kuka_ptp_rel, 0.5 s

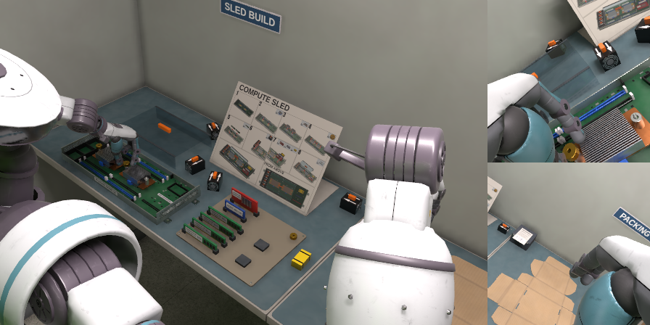R joints 2 81 62 119 90 -103 21, 429 -545 531, 0 0 -100, 100 0 0, 119, tips 21 -14 152, 30 130 154, 6 130 155. L joints 111 82 -122 115 45 -39 57, 602 458 58, 0 0 -100, -100 0 0, 0, tips 4 -45 153, 40 -71 155, 9 -56 92. Torso joints 528. Base. Camera -206 -756 1133, 60 52 -60, 67 -75 2

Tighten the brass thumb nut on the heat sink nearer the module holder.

L: PTP_REL {A1 -0.01, A2 -0.03, A3 -0.01, A4 -0.05, A5 0.03, A6 0.04, A7 -0.02}
L: GRIP(10.2)
L: SET_thumb({thumb_x 18.3, thumb_y 4.5, thumb_z -0.1})
L: SET_index({index_x -16.3, index_y -4.6, index_z -0.4})
